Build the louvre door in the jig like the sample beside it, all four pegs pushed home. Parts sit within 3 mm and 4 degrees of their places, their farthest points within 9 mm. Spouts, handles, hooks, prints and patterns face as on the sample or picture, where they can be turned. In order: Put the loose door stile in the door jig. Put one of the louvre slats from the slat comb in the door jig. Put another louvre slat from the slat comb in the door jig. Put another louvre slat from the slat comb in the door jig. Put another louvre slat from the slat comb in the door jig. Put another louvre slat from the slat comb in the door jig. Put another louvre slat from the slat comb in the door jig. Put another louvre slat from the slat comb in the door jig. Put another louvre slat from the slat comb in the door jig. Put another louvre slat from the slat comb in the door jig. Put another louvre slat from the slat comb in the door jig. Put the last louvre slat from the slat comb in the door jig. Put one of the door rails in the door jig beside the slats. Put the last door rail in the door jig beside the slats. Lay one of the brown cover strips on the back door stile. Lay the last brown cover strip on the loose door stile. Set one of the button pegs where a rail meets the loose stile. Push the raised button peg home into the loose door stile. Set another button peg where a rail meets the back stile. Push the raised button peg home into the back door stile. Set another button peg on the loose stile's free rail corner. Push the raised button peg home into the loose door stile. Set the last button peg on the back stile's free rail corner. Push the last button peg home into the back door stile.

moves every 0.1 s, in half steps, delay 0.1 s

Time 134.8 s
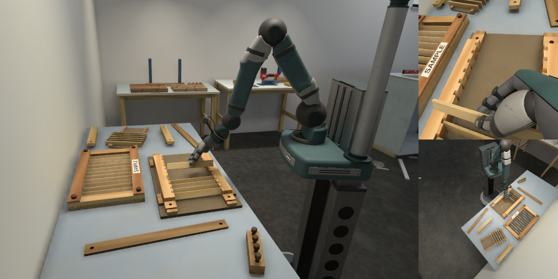C522 R488628509446561442474553581002t515538625i522555626m504555625e556500514

hold
hold
hold
R499500502 B500500500
R497504510501500498500
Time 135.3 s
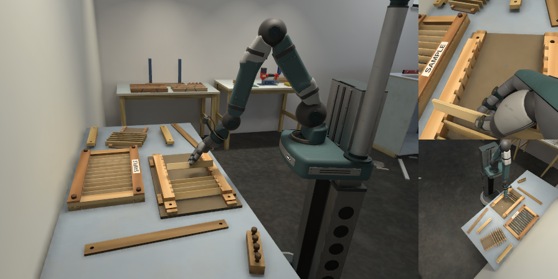C522 R487629509446562442474553581002t515538625i522555626m504555625e556500514

R493508520504500498500
R491518526504500498500
R491524526504500498500
R495524514
R499518502
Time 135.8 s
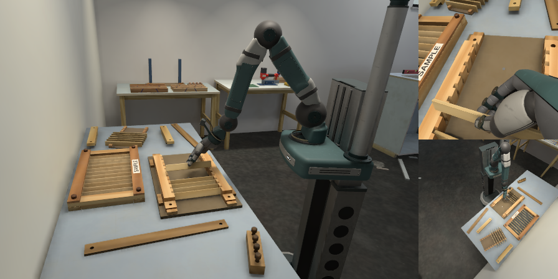C522 R486634514447564444475551582002t515538625i522555626m504555625e551503516

R502510497
R501504498
hold
Rt499507498i499494498m501497499
hold
